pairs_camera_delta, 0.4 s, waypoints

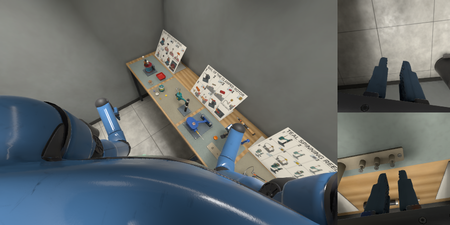R 494 159 898, 31 26 92, -57 -72 39, 19. L -410 50 889, 0 48 88, -95 27 -15, 23. Base. Camera 936, 0 -48 -88

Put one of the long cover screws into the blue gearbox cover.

R: position x=+4 y=+11 z=+28 | L: position x=+0 y=+0 z=+0 | base forward=+0 left=+0 turn_left=+0.0
